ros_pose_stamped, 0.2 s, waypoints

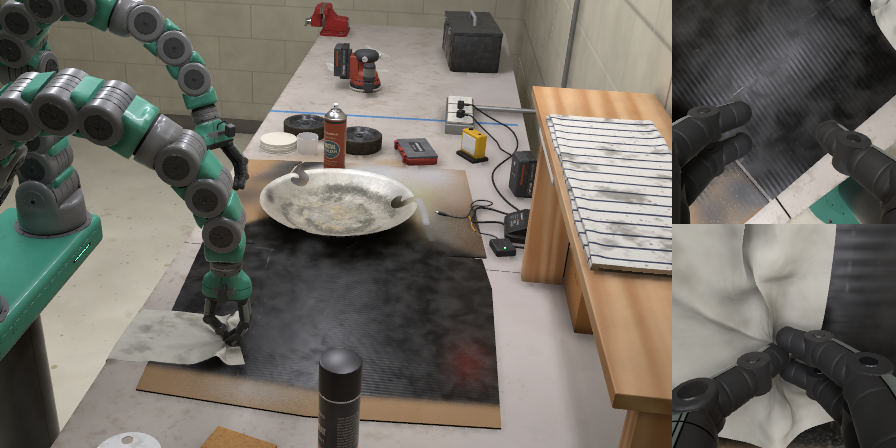R 612 -215 22, 0 0 -100, 100 5 0, 0, tips 0 -5 145, 12 3 147, -12 4 147. L 535 94 195, 33 -26 -91, -63 -78 0, 41, tips 0 30 145, 12 -29 146, -12 -29 146. Camera 967 -1474 930, -11 88 -45, 99 13 3
right_pose: {position: {x: 0.6123, y: -0.2150, z: 0.0215}, orientation: {x: -0.689, y: -0.725, z: 0.000, w: 0.001}}
right_gripper: {position: 0.0000}
right_thumb: {thumb_x: 0.0000, thumb_y: -0.0054, thumb_z: 0.1454}
right_index: {index_x: 0.0115, index_y: 0.0032, index_z: 0.1468}
right_middle: {middle_x: -0.0115, middle_y: 0.0038, middle_z: 0.1466}
left_pose: {position: {x: 0.5348, y: 0.0936, z: 0.1949}, orientation: {x: 0.920, y: -0.327, z: 0.203, w: 0.070}}
left_gripper: {position: 0.0414}
left_thumb: {thumb_x: 0.0000, thumb_y: 0.0299, thumb_z: 0.1454}
left_index: {index_x: 0.0115, index_y: -0.0287, index_z: 0.1463}
left_middle: {middle_x: -0.0115, middle_y: -0.0286, middle_z: 0.1464}

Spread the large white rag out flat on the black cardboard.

right_pose: {position: {x: 0.6217, y: -0.2154, z: 0.0215}, orientation: {x: -0.689, y: -0.725, z: 0.000, w: 0.001}}
right_thumb: {thumb_x: 0.0000, thumb_y: 0.0253, thumb_z: 0.1242}
right_index: {index_x: 0.0115, index_y: -0.0215, index_z: 0.1314}
right_middle: {middle_x: -0.0115, middle_y: -0.0210, middle_z: 0.1321}
left_gripper: {position: 0.0419}
left_thumb: {thumb_x: 0.0000, thumb_y: 0.0300, thumb_z: 0.1454}
left_index: {index_x: 0.0115, index_y: -0.0285, index_z: 0.1462}
left_middle: {middle_x: -0.0115, middle_y: -0.0291, middle_z: 0.1468}
